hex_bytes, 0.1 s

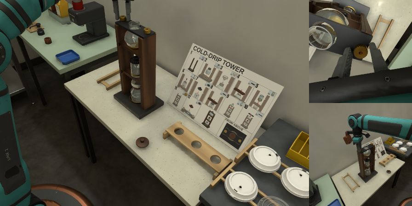R -123 406 962, 0 100 -1, -97 0 24, 35. Base. Camera 804, 0 67 75, 100 0 0

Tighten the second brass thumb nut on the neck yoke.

8047FF800812803576AF6800800800
